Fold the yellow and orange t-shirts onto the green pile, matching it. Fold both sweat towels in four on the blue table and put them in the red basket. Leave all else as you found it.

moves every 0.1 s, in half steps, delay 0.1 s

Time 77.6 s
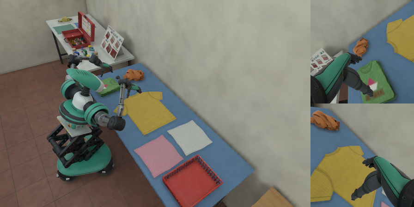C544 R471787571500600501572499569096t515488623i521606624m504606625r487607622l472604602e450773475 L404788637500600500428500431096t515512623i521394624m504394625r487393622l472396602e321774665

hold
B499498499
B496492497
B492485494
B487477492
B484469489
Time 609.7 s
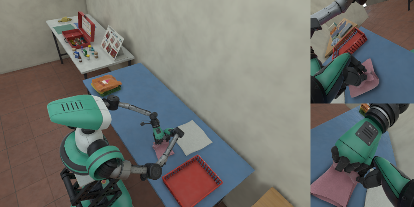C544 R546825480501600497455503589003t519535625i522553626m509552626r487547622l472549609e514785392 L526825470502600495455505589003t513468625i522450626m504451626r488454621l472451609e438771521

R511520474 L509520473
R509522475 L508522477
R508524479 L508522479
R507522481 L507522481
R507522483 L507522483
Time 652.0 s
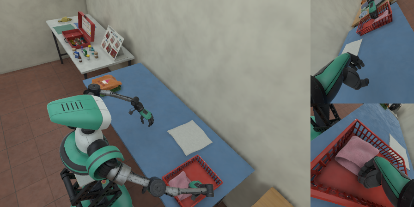C544 R587841385506599489453512588003t515537624i521555625m504555625r488557621l472559609e519772367 L503814511505600497410506544040t515481625i521425625m504426625r487425622l473423609e398761543

R506502510
R505502512m500502501
R505502512i500502501
R504502509i500503501m500502501
R504502509
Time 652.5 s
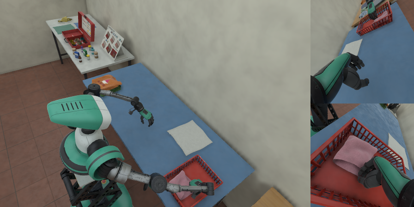C544 R588841387506599489454512588003t515537624i521555625m504556625r488557621l472559609e521770372 L503814511505600497410506544040t515481625i521425625m504426625r487425622l473423609e398761543

R504502509
R503502511
R501502511
R500502508i500503501
hold
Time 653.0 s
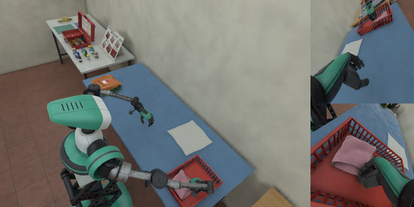C544 R589841390506599489454512588003t515537624i521556625m504556625r488557621l472559609e522769376 L503814511505600497410506544040t515481625i521425625m504426625r487425622l473423609e398761543

R499502502
Rm499501501
hold
hold
hold
R501502496
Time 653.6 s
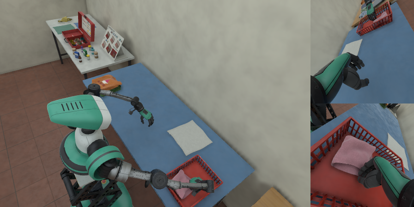C544 R589841390506599489454512588003t515537624i521556626m503556626r488557621l472559609e522769375 L503814511505600497410506544040t515481625i521425625m504426625r487425622l473423609e398761543

R500502494
R499502489m500501500
R497502487m501500500
R498500485500502500500
R498502485i501501500
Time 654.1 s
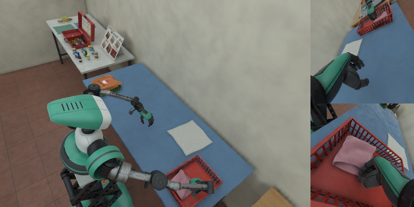C544 R588841388506599489454512588005t515537624i521557626m504557626r488557621l472559609e521770373 L503814511505600497410506544040t515481625i521425625m504426625r487425622l473423609e398761543

R498502483500502500500i501500500
R500500485500502500500
R499500489
Ri500500499
Ri499499499m500499499
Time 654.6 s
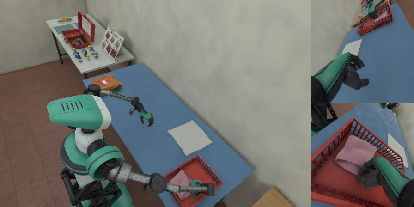C544 R588841386505599489455512589004t515538624i522557626m504557626r488557621l472559609e520771370 L504814511505600497410506544040t515481625i521425625m504426625r487425622l473423609e398761543

hold
Re510480532
Rt500497500i500504500m499503500r500503500l501503500
R497486497500506500500t500491500i500511500m499510500r500509500l500507500
R491468494502510501500t500486500i500518500m500518500r500509500l500510500
R489462493502514501500t500483500i500519500m500517500r500511500l499516500
R493468496504514501500t500487500i500512500m500512500r500514500l500513500
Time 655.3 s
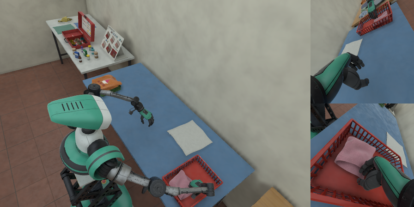C544 R587837385505599489459512591029t515527624i521570625m504570625r488565621l472568610e517774361 L504814511505600497410506544040t515481625i521425625m504426625r487425622l473423609e398761543

R496478499504516501500i500504500l501509500
R500484500504518501500
R499486502504520501500
R497486503504522501500
R497488505504522501500
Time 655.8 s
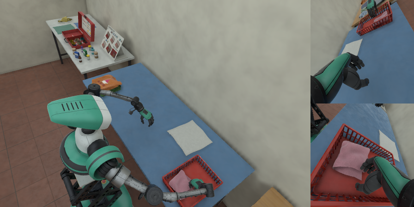C544 R587832385503600491474509596046t515516624i521578625m504578625r488578621l473580610e514775353 L504814511505600497410506544040t515481625i521425625m504426625r487425622l473423609e398761543

R497490505504522501500
R498490508504520501500
R499492510502520501500
R499494510502520499500
R499496512502520499500
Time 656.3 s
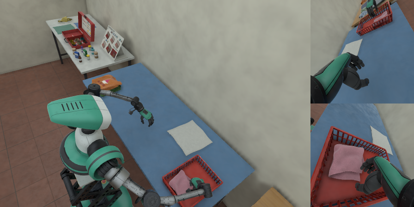C544 R586829387501600493492507599047t515516624i521578625m504578625r488578621l473580610e511776347 L504814511505600497410506544040t515481625i521425625m504426625r487425622l473423609e398761543

R501496513504518501500
R502496515504516501500
R502498517504516501500
R502498515502516499500
R502498509
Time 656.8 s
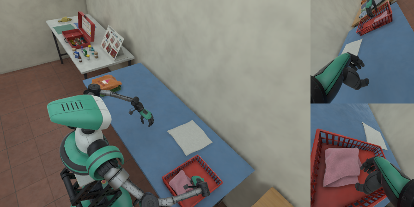C544 R587829391499600496508504600047t515516624i521578625m504578625r488578621l473580610e509777345 L504814511505600497410506544040t515481625i521425625m504426625r487425622l473423609e398761543

hold
hold
R503508505502500501500t500495500i500505500m500505500r500505500l500505500
R506514508t500493500i500507500m500506500r500507500
R508520510504502499500l500505499
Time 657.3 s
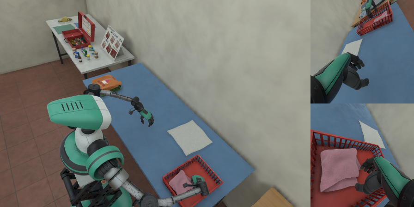C544 R588831393500600497511503599057t514511624i521583625m504583625r488583621l473585610e509778346 L504814511505600497410506544040t515481625i521425625m504426625r487425622l473423609e398761543

R510520511506502500500
R509522513506500500500l500502500
R509520513506500500500
R507522512
R509520513504502499500
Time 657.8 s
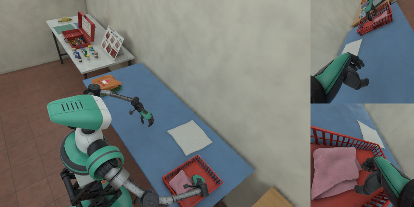C544 R590836395500600502512498599060t514509624i521584625m504584625r488585621l473587609e510780351 L504814511505600497410506544040t515481625i521425625m504426625r487425622l473423609e398761543

R507518512504500499500
R506516508504500499500
R505510505
hold
hold
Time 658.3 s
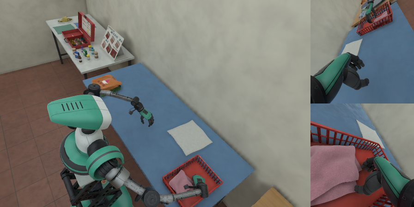C544 R591839398500600505512495599060t514509624i521584625m504584625r488585621l473587609e511781355 L504814511505600497410506544040t515481625i521425625m504426625r487425622l473423609e398761543

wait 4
R499498498
hold
hold
hold
R500500500
R500502500
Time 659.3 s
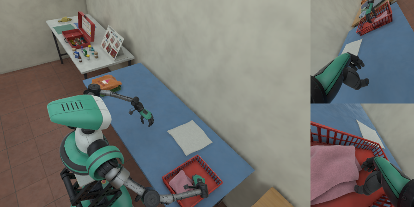C544 R591839397500600505512495599060t514509624i521584625m504584625r488585621l473587609e511781354 L504814511505600497410506544040t515481625i521425625m504426625r487425622l473423609e398761543

R500504500
R500506500
hold
R499504502
R499504502
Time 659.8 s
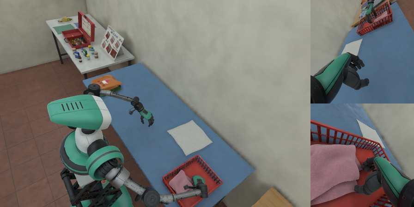C544 R591840397500600505512495599060t514509624i521584625m504584625r488585621l473587609e511782355 L504814511505600497410506544040t515481625i521425625m504426625r487425622l473423609e398761543

R500506500
R500506500
R500506500
R500506500
hold
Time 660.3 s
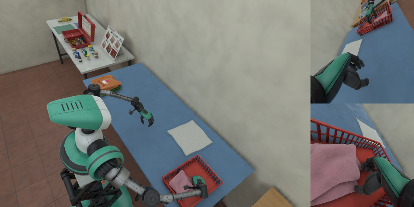C544 R591841397500600505512495599060t515509624i521584625m504584625r488585621l473587609e511782356 L503814511505600497410506544040t515481625i521425625m504426625r487425622l473423609e398761543

hold
Rt501500501
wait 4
R499506498502502499500t500504500i500494501m500495501r500494500l500495500
R498506493504506499500t500510499i500488500m500489500r500489500l500490500
R498506491504508499500i500488500m500488500r500488500l500490500
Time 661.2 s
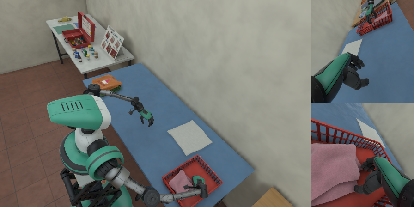C544 R591841397501600505513495599056t515510625i521581625m504581625r488581621l473583610e511782354 L503814511505600497410506544040t515481625i521425625m504426625r487425622l473423609e398761543

R500506492504508501500t500511500i500489500m500489500r500489500l500490500
R500506494502510501500t500511500i500496500m500495500r500495500l500497500
R502506494502512501500t501500500i500499500m501500500r500495500l500496500
R502506494502512501500t502514497i500491498m501495498r500494500l500492500
R500506492502512501500t503528491i499483495m500490497r500494500l500491500
